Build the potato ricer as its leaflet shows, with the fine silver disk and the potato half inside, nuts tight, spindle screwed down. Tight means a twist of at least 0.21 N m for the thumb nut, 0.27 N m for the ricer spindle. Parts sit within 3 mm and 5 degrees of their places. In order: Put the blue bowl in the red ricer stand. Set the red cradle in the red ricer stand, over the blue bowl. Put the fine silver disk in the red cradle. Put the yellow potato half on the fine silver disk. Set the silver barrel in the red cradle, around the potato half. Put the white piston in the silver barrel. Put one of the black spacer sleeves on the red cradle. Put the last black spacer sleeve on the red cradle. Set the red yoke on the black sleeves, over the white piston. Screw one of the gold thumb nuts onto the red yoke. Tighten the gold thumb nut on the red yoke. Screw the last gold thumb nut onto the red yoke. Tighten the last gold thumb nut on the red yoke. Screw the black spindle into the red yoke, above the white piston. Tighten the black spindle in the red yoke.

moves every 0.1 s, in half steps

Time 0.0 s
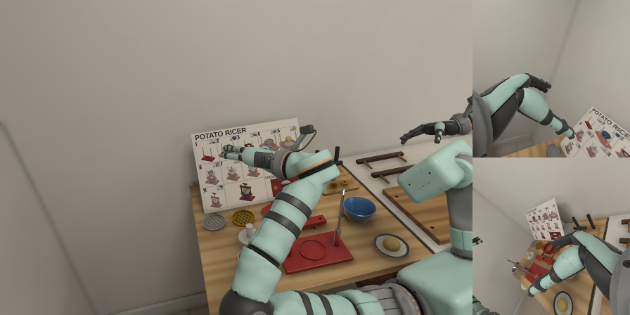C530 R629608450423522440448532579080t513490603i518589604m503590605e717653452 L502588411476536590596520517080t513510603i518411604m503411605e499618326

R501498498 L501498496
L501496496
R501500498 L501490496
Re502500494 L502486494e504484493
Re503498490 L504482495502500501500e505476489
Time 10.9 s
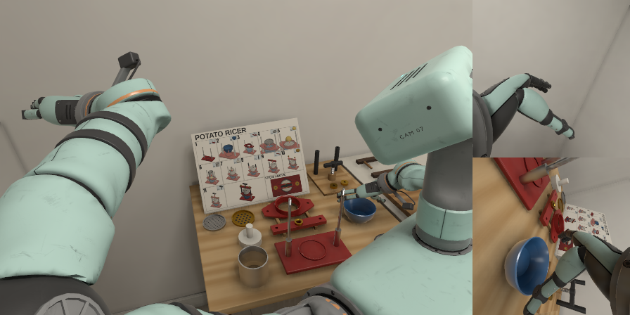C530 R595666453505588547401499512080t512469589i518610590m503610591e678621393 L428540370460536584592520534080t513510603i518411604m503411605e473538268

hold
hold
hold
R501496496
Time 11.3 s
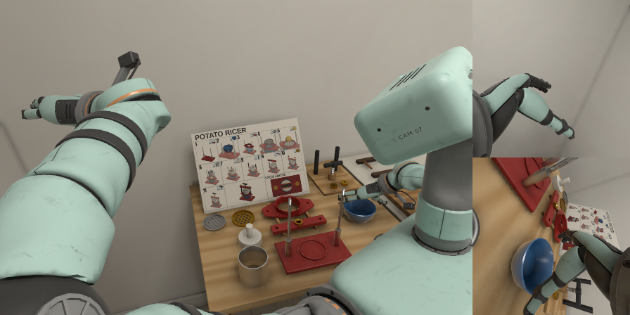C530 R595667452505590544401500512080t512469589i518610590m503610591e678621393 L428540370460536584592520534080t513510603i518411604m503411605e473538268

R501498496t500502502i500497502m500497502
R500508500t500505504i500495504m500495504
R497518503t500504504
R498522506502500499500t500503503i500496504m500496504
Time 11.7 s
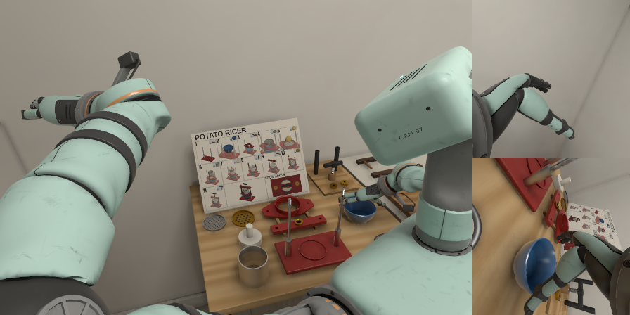C530 R595669452505590544401500512080t512472592i518606593m503606594e677622393 L428540370460536584592520534080t513510603i518411604m503411605e473538269

R501522504t500502502i500496504m500496504
R501518504i500495504m500495504
R501514502t500502501i500493504m500494503
R502510501t500503502i500492505m500494504
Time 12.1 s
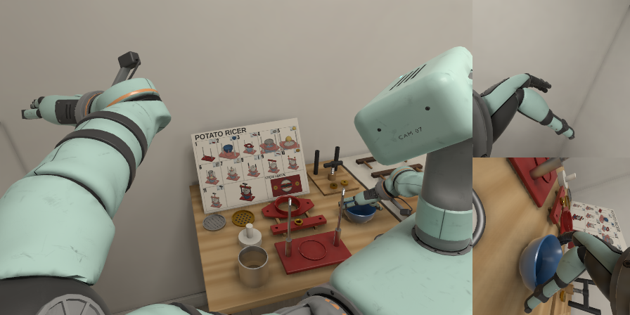C530 R595674454506589544401500512080t513475595i517600598m503601599e676625393 L428540370460536584592520534080t513510603i518411604m503411605e473538268

R500506500t500504502m500495503
Rt500504503i501500500m500496503
R502502501t500499499i500500499m500495503
Rm500495503
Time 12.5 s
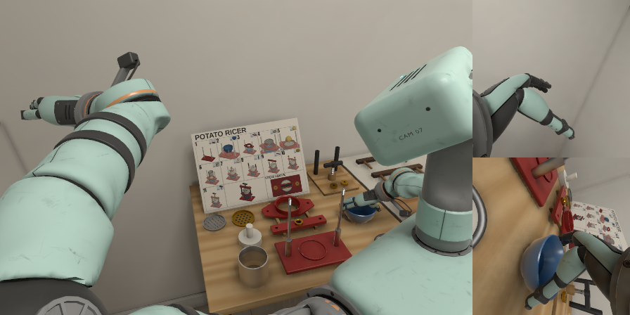C530 R595675454506589545401500512080t512477596i518599599m503595602e676626393 L428540370460536584592520534080t513510603i518411604m503411605e473538269

Rm500495503
Rt501501500m500499500
Rt501506504i500497502m500498500
Rt501508504i500495502m500497500
Rt500508504i500493503m500495501
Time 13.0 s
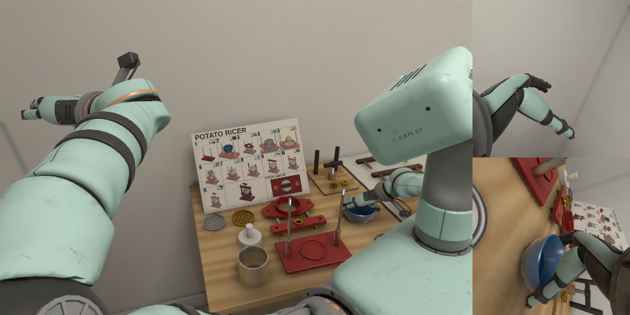C530 R595675454506589544401500512080t512479597i518598599m503593604e676626393 L428540370460536584592520534080t513510603i518411604m503411605e473538269

Rt500504502m500494502
Rt500503501m500493501
Rt501504501i500494502
Rt501504502i500493503m500493501
hold
Rt500505502i500492503m501492501
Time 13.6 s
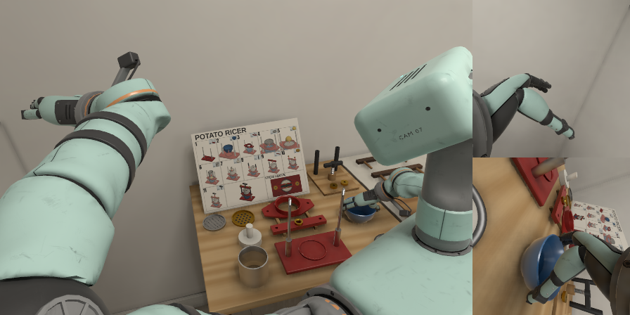C530 R595675454506589544401500512080t512482599i518595600m503591604e676626393 L428540370460536584592520534080t513510603i518411604m503411605e473538269

hold
Rt500507502i500491503m501491501
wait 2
R501492498
R501484498
R501474498
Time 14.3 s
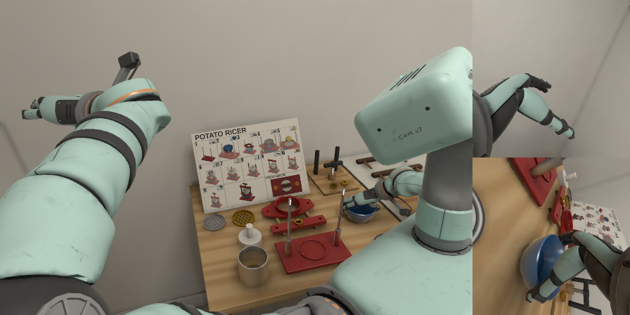C530 R595673454506589544401500513080t513483599i518594600m504591604e676625393 L428540371460536584592520534080t513510603i518411604m503411605e473538269

R501468498t498505502i499492503m500490502
R501476498
R501488496
hold
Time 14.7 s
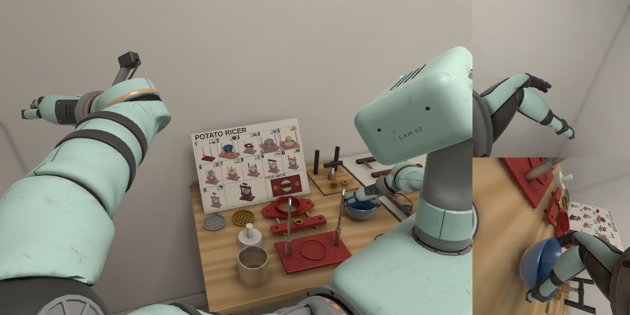C530 R595670454506589544401500512080t513483599i518591602m503592604e677622394 L428540370460536584592520534080t513510603i518411604m503411605e473538268

Rt497504501i499497501m501488501
hold
hold
R496478501500492500500
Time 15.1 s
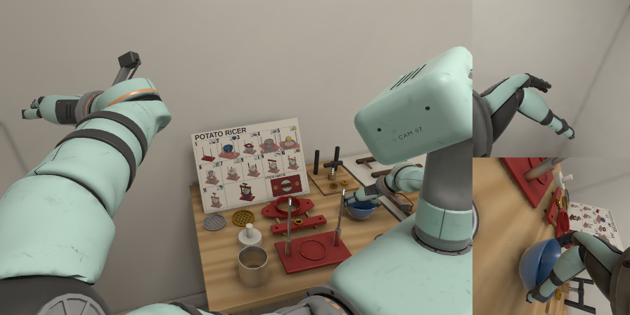C530 R595669454505590544401500512080t513482599i517591602m503592604e677622394 L428540370460536584592520534080t513510603i518411604m503411605e473538268

R492454506500480500500e501456525
R482432511500464500500e497436539
R468418516500448500500e488432551
R456414514502440501500e471456556
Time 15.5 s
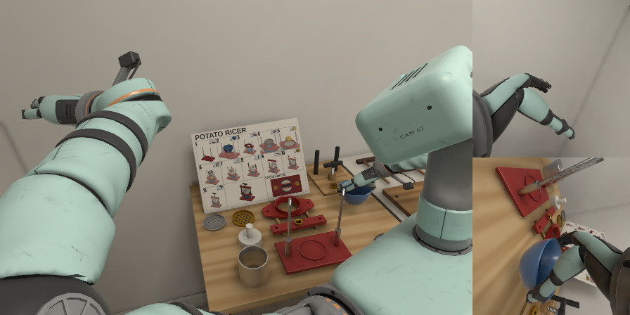C530 R589654457492589544402501480080t513482599i517591602m503592604e676610402 L428540370460536584592520534080t513510603i518411604m503411605e473538268

R447418512502438501500
R438426507501438502500
R433434501501438502500
R431446495502438501500
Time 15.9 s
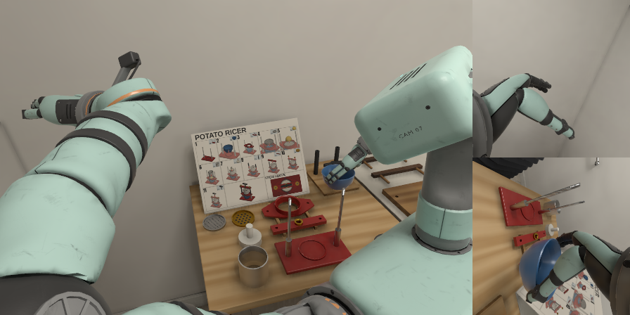C530 R575640458471589536422500437080t513482599i517591602m503592604e665608416 L428540370460536584592520534080t513510603i518411604m503411605e473538268

R429458486501438502500
R432468476501438502500
R438478470502438501500
R443488461500440500500
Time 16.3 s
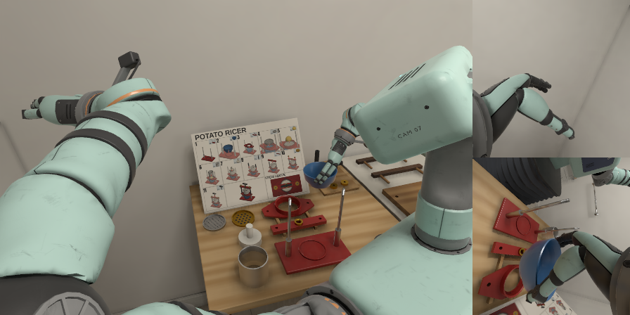C530 R560635452457588519461501408080t513482599i517591602m503592604e647611428 L428540370460536584592520534080t513510603i518411604m503411605e473538268

R449496452499440502500i501498501m501488502
R458508444501438502500
R463518439501440502500
R471528435499440502500
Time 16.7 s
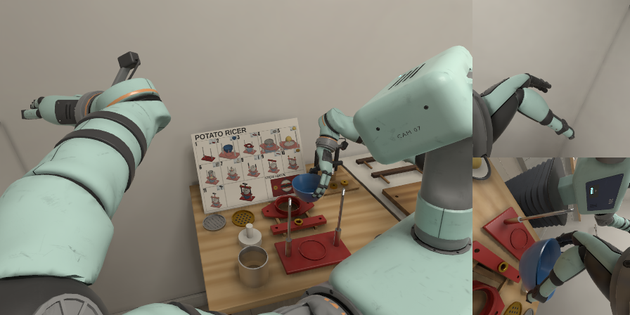C530 R550638439451587497508501400080t513482599i519591602m504592605e632613433 L428540370460536584592520535080t513510603i518411604m503411605e473538268

R480536434500438500500
R488546434500438500500
R494556436499440502500
R500564444499440502500e456520500
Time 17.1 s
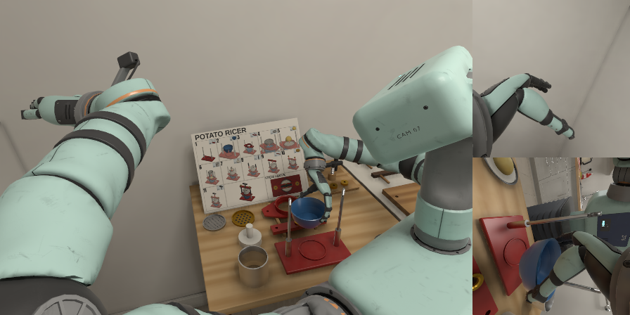C530 R548650424457587474553501415080t513482599i519591602m504592605e621618434 L428540370460536584592520534080t513510603i518411604m503411605e473538268

R504572451500440500500e456514500
R506564464500450500500e462516495
R509550477500462500500e473514494
R508530488500478500500e484506497
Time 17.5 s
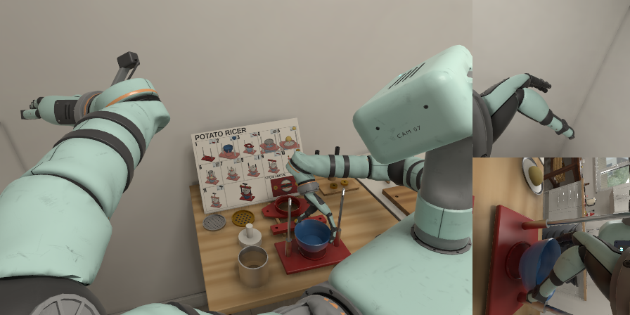C530 R549664417469587461579500439080t513482599i519591602m504592605e613622433 L428540370460536584592520534080t513510603i518411604m503411605e473537268

R506510495e494500500
R502498499
hold
Ri499499500m500488501
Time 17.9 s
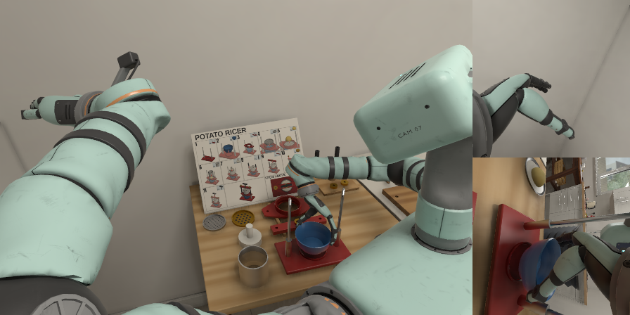C530 R549664417469587460580500439080t513482599i519591602m504592605e613622433 L428540370460536584592520534080t513510603i518411604m503411605e473537268

R503502503498500501500
R507510506495500503500
R505514506e502500501
R504514501e499496502
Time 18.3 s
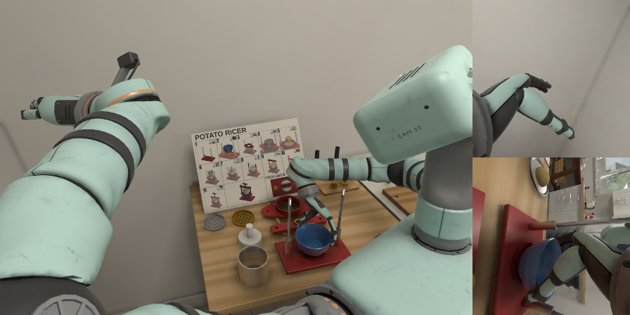C530 R550667418469585458580500440080t513482599i518591601m504592605e613622433 L428540370460536584592520534080t513510603i518411604m503411605e473538268

R502510501e498502499
R502508499e499506498
Re498504499
R501498498
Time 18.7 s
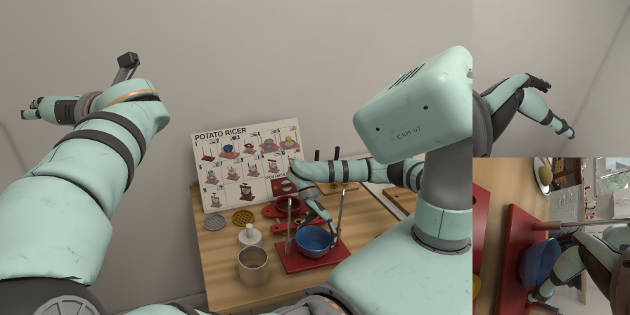C530 R550669418469585459580500439080t513482599i518591601m504592605e613623433 L428540370460536584592520534080t513510603i518411604m503411605e473538268

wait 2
R502498499t498505502m500489502
Rt499502501i500499500m500495501
Rt500499500i500501500m500501500
Rt500499499i500501499m500501499
Rt498499499i500502499m500501499
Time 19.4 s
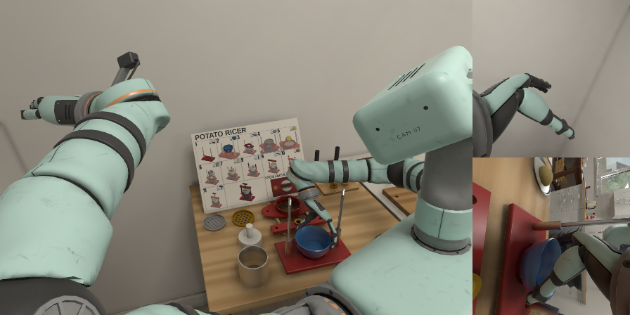C530 R550669418468585459580500439080t512481599i518592601m504594604e613623433 L428540370460536584592520534080t513510603i518411604m503411605e473538268

Rt500498498i500503498m500502498
Rt501496498i500505498m500503498
Rt499491494i500512493m500510492
Rt500493495i500511493m500511492
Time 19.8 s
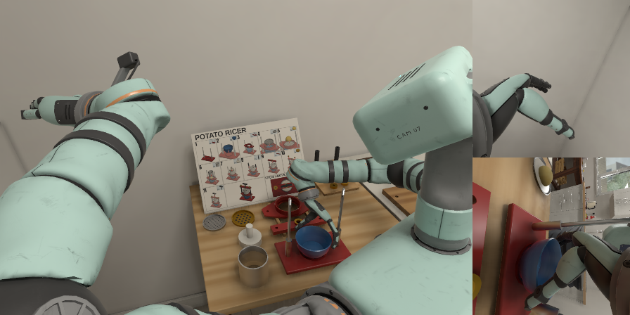C530 R550669418468585459580500439080t512475595i518601596m504601599e613623433 L428540370460536584592520534080t513510603i518411604m503411605e473538268

Ri500507495m500509493
Rm500504497
Rt501500500
Ri500501500
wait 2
R501478498t500501500m500499500
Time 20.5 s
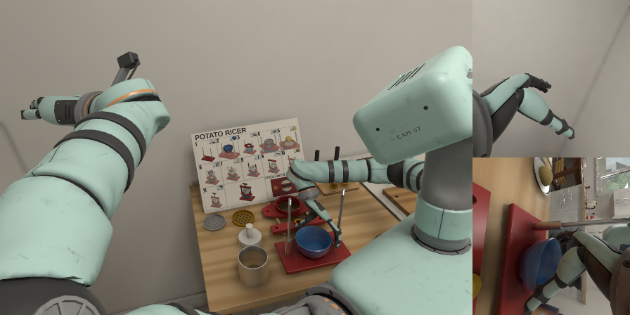C530 R550669418469585459580500439080t513472593i518606593m504607594e613623433 L428540370460536584592520534080t513510603i518411604m503411605e473538268

R501458498i500499501m500499501
R497448497500510500500t500501501
R487440494500520500500e508446517
R471426492503538497500e505436518
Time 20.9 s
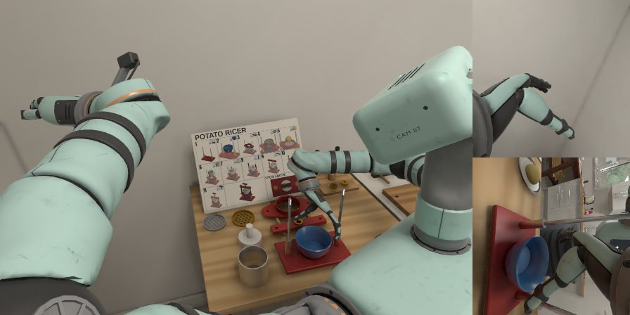C530 R548659417466586461575500434080t513473594i518605594m504606595e615615436 L428540370460536584592520534080t513510603i518411604m503411605e473538268

R455414491504554495500
R446412493502560494500
R439414495499564496500
R434422498499564496500
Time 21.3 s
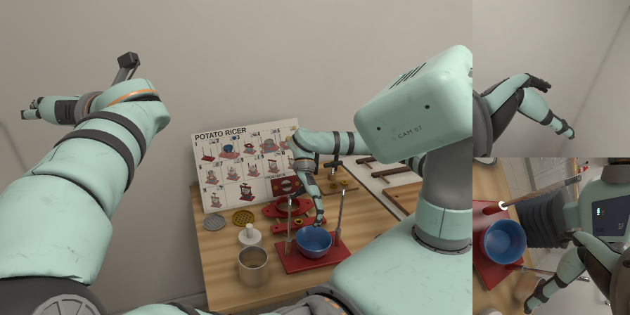C530 R536641417457588481539499408080t513473594i518605594m504606595e615606438 L428540370460536584592520534080t513510603i518411604m503411605e473537268

R431428501500564494500
R430434505500564494500
R429442509499564496500
R432450512499564496500
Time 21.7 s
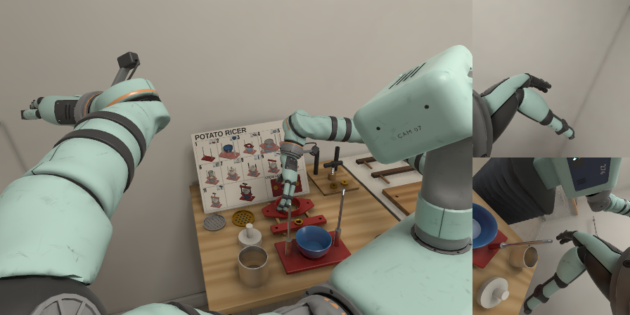C530 R520627418458591502491498400080t513473594i518605594m504606595e609598439 L428540370460536584592520534080t513510603i518411604m503411605e473537268

R435456515497564495500e475458501
R442462521497566495500
R447468524497566495500
R457476527495564496500
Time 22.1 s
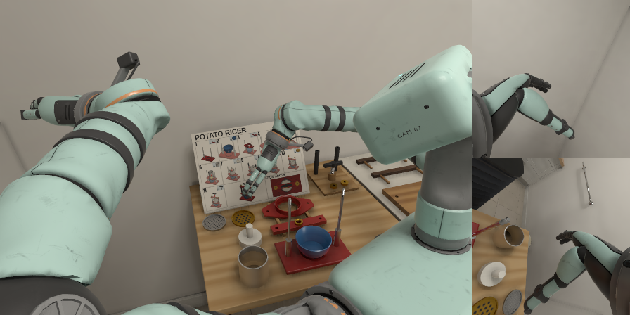C530 R507619423469593519445498417080t513473594i518605594m504606595e603588439 L428540370460536584592520535080t513510603i518411604m503411605e473537268

R466484532495564496500
R475492536495564496500
R485498539494564498500
R498504543492564498500
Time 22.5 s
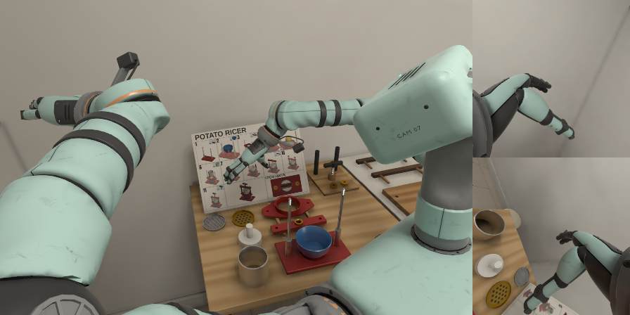C530 R501618431484595526412498452080t513473594i518605594m504606595e601581438 L427540370460536584592520534080t513510603i518411604m503411605e473537268

R508512546492564498500
R517520549492564500500
R527526551492564500500
R535534552492564500500
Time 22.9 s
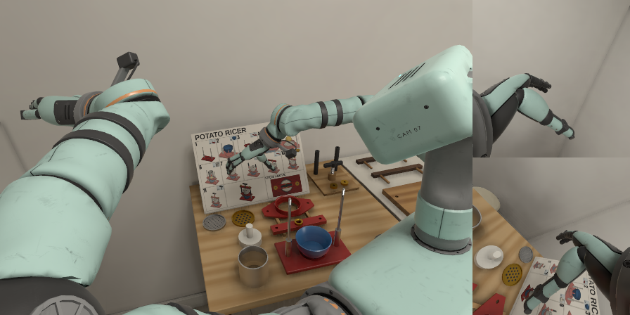C530 R505623442497597523400497499080t513473594i518605594m504606595e603577438 L428540370460536584592520534080t513510603i518411604m503411605e473537268

R541540551491564502500
R550548550491562504500
R555554549493562504500
R556562545493564504500
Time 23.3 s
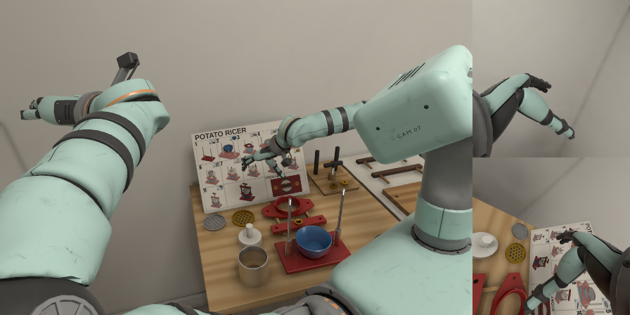C530 R515634453505599515411497546080t513473594i518605594m504606595e608579438 L428540370460536584592520534080t513510603i518411604m503411605e473538268

R556570543492564506500e512522503
R557578539491562508500
R557582533493562508500
R552586528496560507500
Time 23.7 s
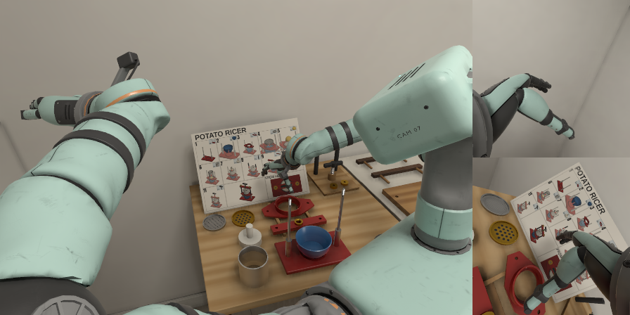C530 R527651462504600506444497583080t513473594i518605594m504606595e611586439 L428540370460536584592520534080t513510603i518411604m503411605e473538268

R548586522496556507500
R538570513498544508500
R526550505498530506500
R514524502499516502500
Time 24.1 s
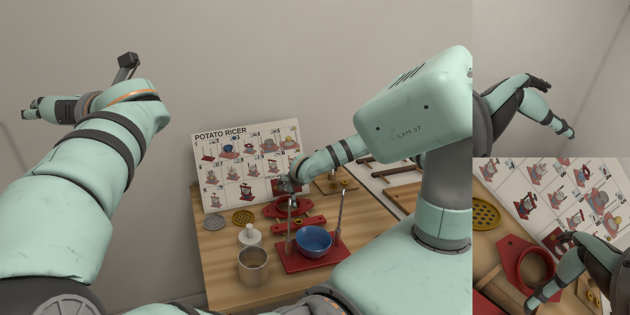C530 R535667466500600502475498597080t513473594i518605594m504606595e611595439 L428540370460536584592520534080t513510603i518411604m503411605e473538268

hold
R502498499
R501498498
R501500498t500502501i500496502m500496502
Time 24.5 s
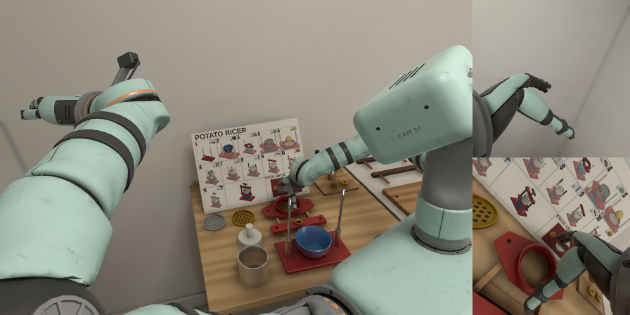C530 R536668466500600502477498597080t513473594i518605594m504606595e611596439 L428540370460536584592520534080t513510603i518411604m503411605e473538268

R502508501t500507505i500494504m500494504
R502518501t500510506
R500524500i500496503m500495503
R501524498i500496503m500495503
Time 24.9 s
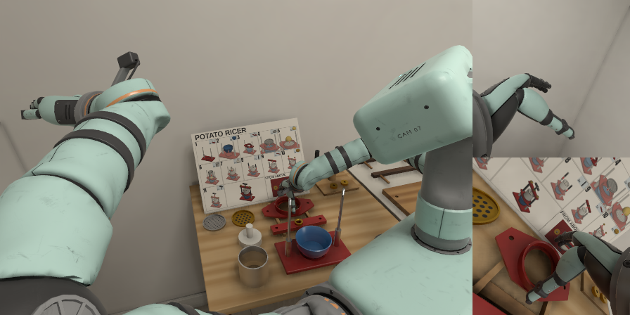C530 R535673466500600502477498597080t513483599i518599598m504599600e610599439 L428540370460536584592520534080t513510603i518411604m503411605e473538268

R502520499t500498499i500496503m500495503
R502516499t500498499i500496502m500497502
R502512501t500501500
R501506498t500501500i500497501e494500500
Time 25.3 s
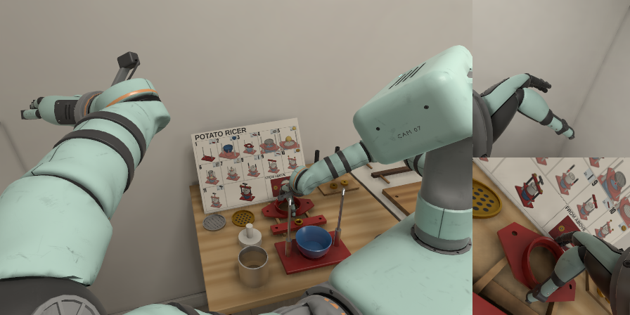C530 R536677467500600502477498597080t513483599i518594601m504595602e609602439 L428540370460536584592520534080t513510603i518411604m503411605e473538268

R501502498t500506502i500495502m500497501
Rt500500501i500501499m499500500
Rt500504502i500498501m500498501
Rm500499500
Rt500506502i500496502m500497501
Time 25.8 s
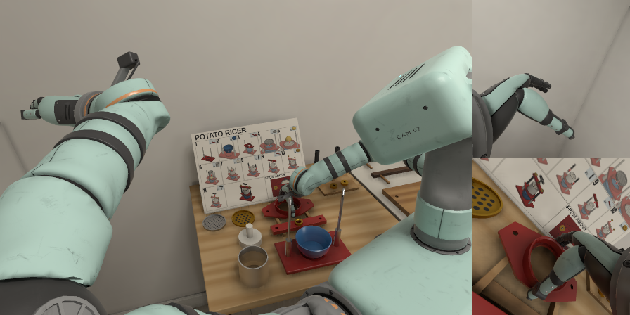C530 R536677466500600502477498597080t513486601i518594601m503593603e609601439 L428540370460536584592520534080t513510603i518411604m503411605e473538268

Rt500504501
hold
Rt500504501i500496502
Rm500498501
hold
Ri499494502
Rt500504501
Rt500506502i499492503m500496501
Rt500508502
hold
Rt500510503i500491503m500496501
Rt500511502i500489503m500495501
hold
Rt500514503i500489503m500495501
hold
Rt500515503i499488504m500493501
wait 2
R502498499
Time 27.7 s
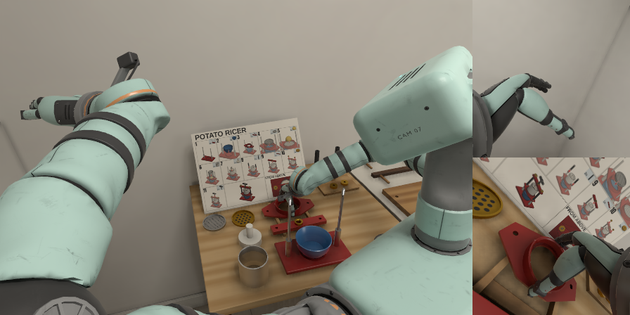C530 R535677466500600502477498597080t513489602i518593602m503591604e609601439 L428540370460536584592520534080t513510603i518411604m503411605e473538268

R502494499
R502488499
R502484499
R501482498
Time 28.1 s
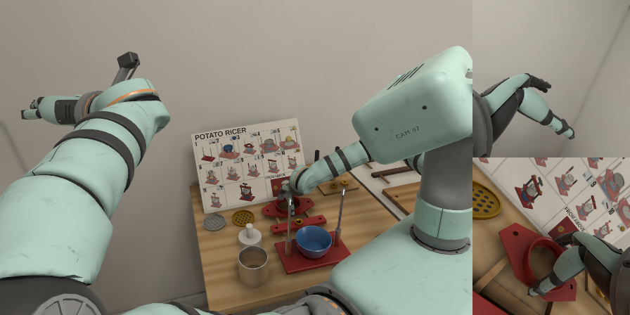C530 R536676466500600502477498597080t513489603i518593602m503592604e609600439 L428540370460536584592520534080t513510603i518411604m503411605e473538268

R501482498
R502486499
hold
Rt499513502i499486504m501492501
